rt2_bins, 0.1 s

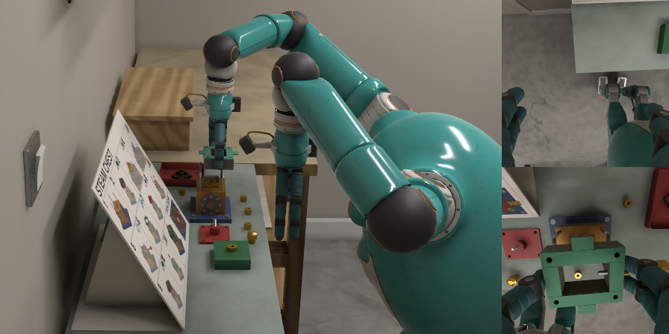R 463 -158 140, 0 -5 -100, 11 -99 4, 74, tips 0 -47 145, 12 44 147, -12 45 146. L 316 309 220, 0 -1 -100, 0 -100 1, 126, tips 0 75 145, 12 -74 147, -12 -74 147. Camera 350 1574 792, 2 -93 -36, -100 -4 4

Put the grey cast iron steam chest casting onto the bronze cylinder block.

0 132 129 126 126 129 127 135 128 128 128 128 128 128 128 128 128 128 128 128 128 128 128 0 128 128 128 128 128 128 128 128 128
